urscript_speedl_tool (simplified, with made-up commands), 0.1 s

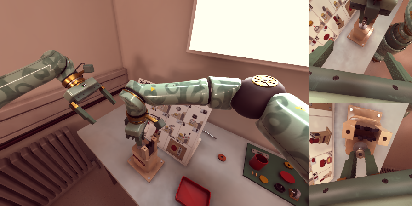R -56 390 283, 0 100 0, -26 0 -97, 19. L -195 281 339, 62 76 -21, -32 0 -95, 110. Base. Camera 542, 0 59 81, 100 0 0

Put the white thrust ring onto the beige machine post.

right: speedl(in_tool([-0.003, 0.003, 0.044, 0.00, 0.00, 0.00]), a=5)
right: rq_move(255)
left: speedl(in_tool([0.000, 0.000, 0.000, 0.00, 0.00, 0.00]), a=5)
left: rq_move(0)
set_base([0.000, 0.000, 0.00])
